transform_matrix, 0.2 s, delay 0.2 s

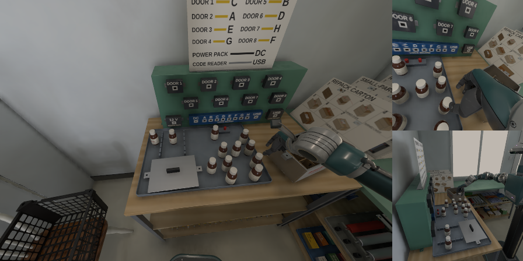R 495 -287 143, 17 29 -94, 86 -52 0, 24, tips 15 20 124, 15 74 126, 6 43 74, -10 40 66, -21 39 60. Base. Camera 134 -2 580, 73 3 -69, 4 -100 0
matrix: 0.485 0.857 0.175 0.495 0.808 -0.516 0.285 -0.287 0.334 0.003 -0.942 0.143; gripper: 0.024; thumb: 0.015 0.020 0.124; index: 0.015 0.074 0.126; middle: 0.006 0.043 0.074; ring: -0.010 0.040 0.066; little: -0.021 0.039 0.060
base: 0.000 0.000 0.000

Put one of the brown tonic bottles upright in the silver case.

matrix: 0.448 0.877 0.174 0.491 0.818 -0.481 0.315 -0.269 0.360 0.001 -0.933 0.143; gripper: 0.025; thumb: 0.015 0.019 0.125; index: 0.015 0.075 0.126; middle: 0.006 0.044 0.074; little: -0.020 0.039 0.060
